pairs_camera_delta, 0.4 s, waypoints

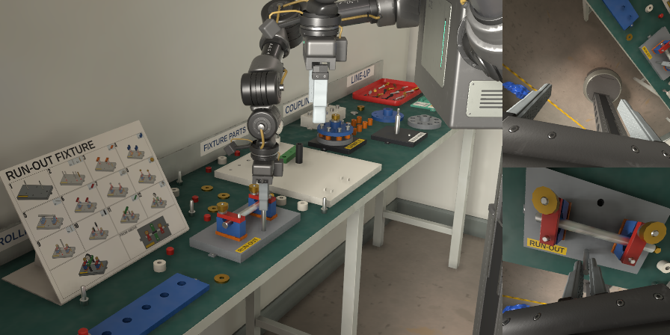R 31 87 1708, 0 93 36, 10 -36 93, 11. L 111 -106 1194, 0 93 37, 2 -37 93, 110. Base. Camera 781, 0 -93 -37

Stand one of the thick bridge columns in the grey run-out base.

R: position x=+0 y=-1 z=+0 grip=+13 | L: position x=+0 y=+0 z=+0 rotation rx=+0.0 ry=+0.0 rz=+0.0 | base forward=+0 left=+0 turn_left=+0.0
